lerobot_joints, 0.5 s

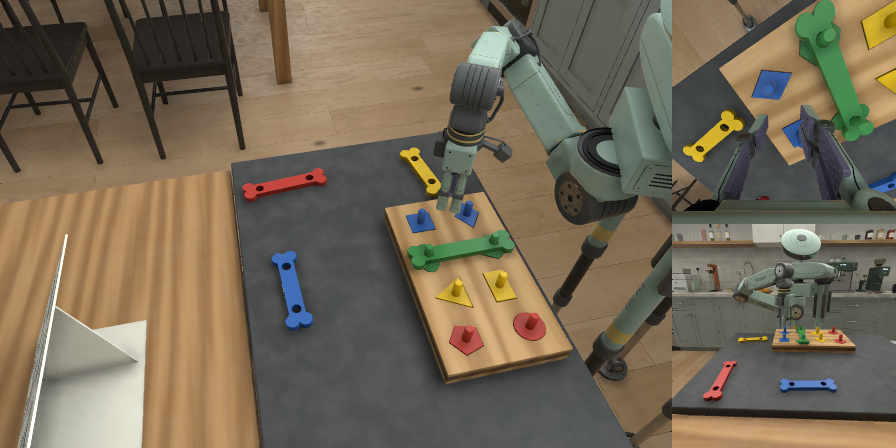R joints 61 107 -52 131 -52 105 -93, 496 54 104, 0 1 -100, 10 100 1, 40. Torso joints 455. Base. Camera 555 789 822, 15 -64 -75, -98 -22 -1
{"j1.pos": 60.6, "j2.pos": 106.6, "j3.pos": -52.3, "j4.pos": 131.0, "j5.pos": -51.5, "j6.pos": 104.5, "j7.pos": -93.2, "grip.pos": 34, "t1.pos": 455.2, "forward.pos": 0.0, "left.pos": 0.0, "turn_left.pos": 0.0}

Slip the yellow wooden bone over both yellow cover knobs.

{"j1.pos": 74.0, "j2.pos": 108.6, "j3.pos": -55.4, "j4.pos": 127.8, "j5.pos": -53.5, "j6.pos": 103.4, "j7.pos": -89.8, "grip.pos": 34, "t1.pos": 454.5, "forward.pos": -0.1, "left.pos": -0.1, "turn_left.pos": 0.0}
